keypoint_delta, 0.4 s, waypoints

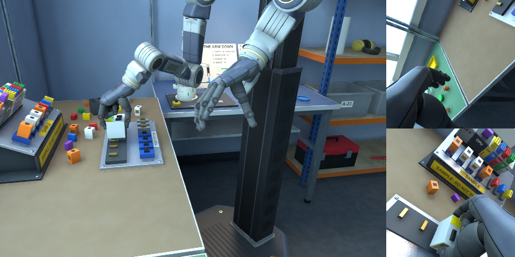R -234 363 834, 0 100 0, -98 0 -20, 31, tips 13 15 124, 13 77 125, 7 45 63, -10 43 56, -22 42 51. L 79 241 577, 7 92 -38, 98 0 19, 96, tips 15 12 123, 21 -106 124, 4 -106 125, -13 -107 122, -28 -104 102. Base. Camera 1244, 1 40 91, 100 -3 0

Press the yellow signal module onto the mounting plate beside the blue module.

R499503502486500497516500503t503537489i506463488m500500500r500500500l500500500 L500500500 B500500500
